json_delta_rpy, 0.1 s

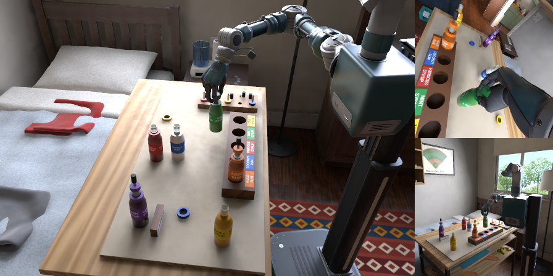R 444 -273 209, -1 -3 -100, 67 74 -3, 14, tips 16 33 124, 24 61 125, 6 63 125, -10 42 57, -22 42 51. Base. Camera 630 845 934, -11 -77 -63, -99 13 2

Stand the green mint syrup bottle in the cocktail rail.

{"arm": {"position": {"x": -15.7, "y": 5.9, "z": 4.8}, "rotation": {"roll": -0.3, "pitch": 0.4, "yaw": 2.7}, "grip": 0.01, "ring": {"ring_x": -0.9, "ring_y": 1.1, "ring_z": -0.9}}}
